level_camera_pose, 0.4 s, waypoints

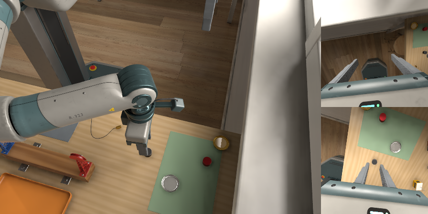R -50 656 313, 0 100 0, -14 0 -99, 40. L 147 482 669, 0 100 0, -27 0 -96, 128. Camera 724, -1 83 56, 100 1 0
R487664328500600500486500401040 L537620417500600500473500404128

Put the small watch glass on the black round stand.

R487652328500600500486500401040
